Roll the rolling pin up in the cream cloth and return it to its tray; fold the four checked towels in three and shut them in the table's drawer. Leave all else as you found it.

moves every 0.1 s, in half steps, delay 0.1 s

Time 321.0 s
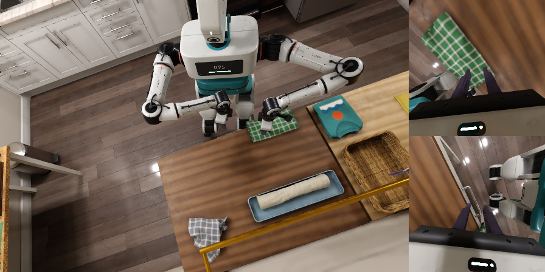C569 R486777362501600500522500597039e413697346 L540777350499600497478497402038e609688372

R426458462496498480500 L451466441473498505500
R428460463496498482500 L452468441473498505500
R435460463496498482500 L457470441475498506500
R436460463496500482500 L456472438475498506497e469482474
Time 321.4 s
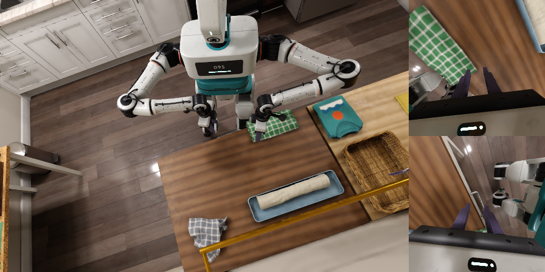C569 R471768353517599497521500598042e385695357 L529770337496597477480477405038e603685366

R439462462496500482500 L454476438473498505500
R442464461495498484503 L455480440473498505500
R445464462495498484500 L458482439473496505500
R449464464496500482500 L458484437473496505496
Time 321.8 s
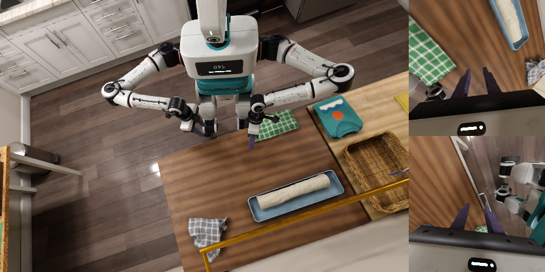C569 R458759345530595493520500598045e367696374 L520765323493591458483458411035e596683360

R453468465498500482500 L458488437473498505500
R457468466498500482500 L458492437475498506500
R462468464494506485500 L458496437479498506500e458506473
R462470464494512487500 L458498437482498504500
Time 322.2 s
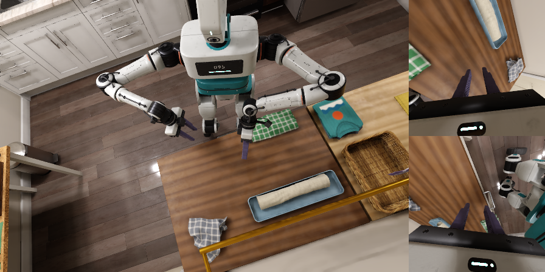C569 R449752337542590490522500598045e358698387 L510764310491581443487442420034e587684354

R462470462494514487500 L460500438484498503500
R464472462494514487500 L461502436485498501500
R467472461493514489500 L461506436485498501500
R467472461495514490500 L461508436484498503500
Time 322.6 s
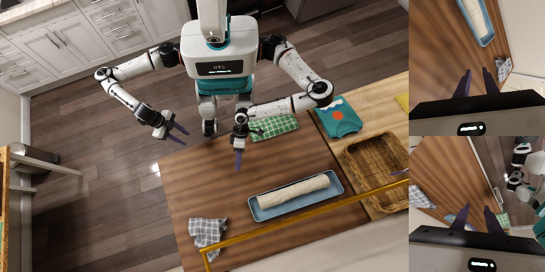C569 R441746329549585481532502595045e355699394 L502764295491574433489433427034e578688348

R467472461496514488500 L461510434486498504500
R469474462494514487500 L461512434487498502500e453520482
R471476461494514487500 L461514434485498501500e451522483
R476476460496514488500 L461516434484500503500e450530485
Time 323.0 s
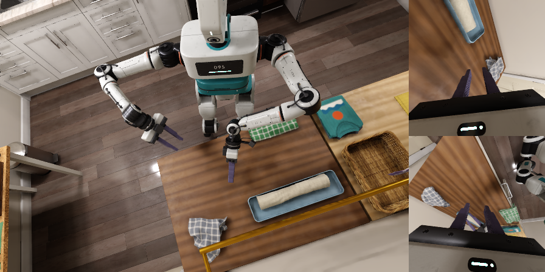C569 R434740320555579473542502591045e354699399 L493767281491567426491425434034e567693344

R478474459496514488500 L463520430484498503500e453532488
R479476461493514489500 L465524431485498501500
R479478461493516489500 L465526431487498502500
R484478461494516487500 L465528431486498504500
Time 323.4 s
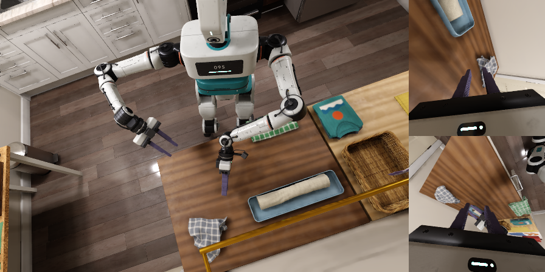C569 R429735312558573464552502585045e353699400 L485772266492558419493419442034e556701341

R486478459494514487500 L463532428484498503500
R489482464495512490500e501492503 L466534433485498501500
R494490479496508492500e499494502 L480520459491500501500
R498494493
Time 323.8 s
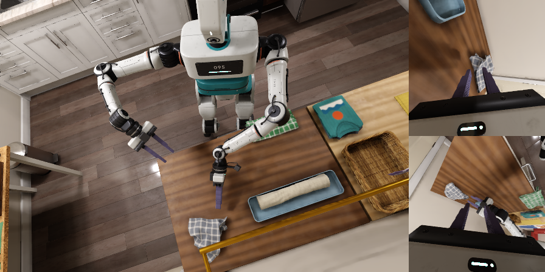C569 R427731304560567456559500581045e353699400 L478778253492550414495414450034e544711342

hold
hold
R500502500
hold
L500500500
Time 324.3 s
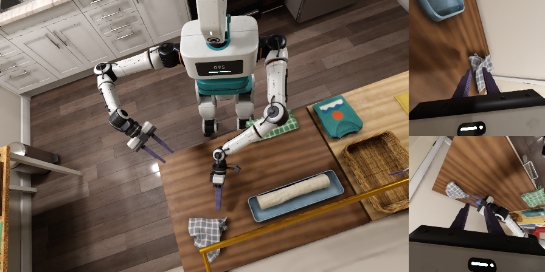C569 R427731305560567456559500581045e353699400 L479777252492550414495413450034e544711342

R502502501
hold
R502500501
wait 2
L496502488499504489497
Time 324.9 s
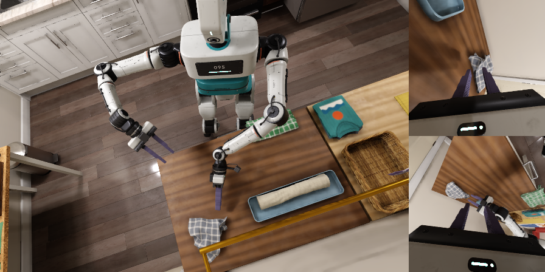C569 R427731305560567456559500581045e353699400 L479777252492550414495413450034e544711342

L491504476498506480500
L493506472498506476500
L494506475498508476500
L496506475498508476500
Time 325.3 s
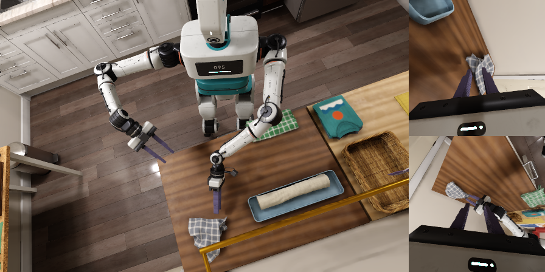C569 R427731305560567456559500581045e353699400 L477779247496550413478415452031e536712343

L496508475499508478500
L497510478500504487500
L497508478499502496500
L497510478
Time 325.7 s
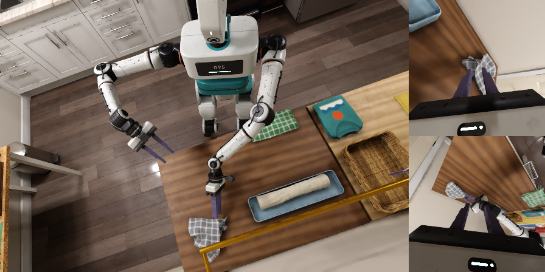C569 R427731305560567456559500581045e353699400 L476780242498550413468418453031e530715345

L499512478
L499512478
L500514481
L501510490
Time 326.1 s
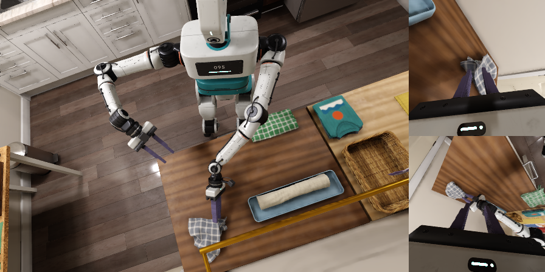C569 R427731305560567456559500581045e353699400 L476783237497550413468418453031e524721348

hold
hold
hold
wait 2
L499500496500500500489
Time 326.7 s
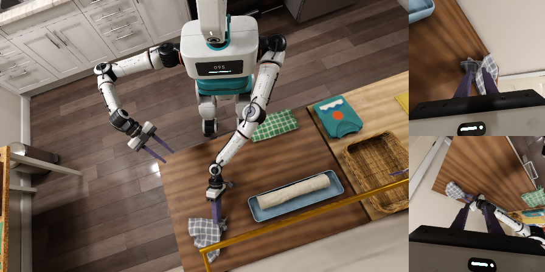C569 R427731305560567456559500581045e353699400 L476784237497550413468418454031e523721348

L500502494500500500469
hold
hold
hold
